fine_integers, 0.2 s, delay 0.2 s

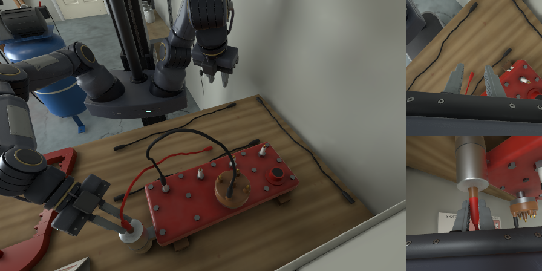R 722 64 159, 30 69 -66, -92 40 0, 14. L 375 330 279, -28 18 -94, 55 84 0, 34. Base. Camera 884 230 628, -65 7 -76, 11 99 -1
72164,6365,15912,-12929,19759,5928,1364,37472,32982,27880,-8000,-26894,-1389,3364,0,0,0

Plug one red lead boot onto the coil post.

72166,6290,15913,-12881,19802,5900,2465,37475,32979,27841,-8001,-26896,-1396,3364,-3,-16,-4
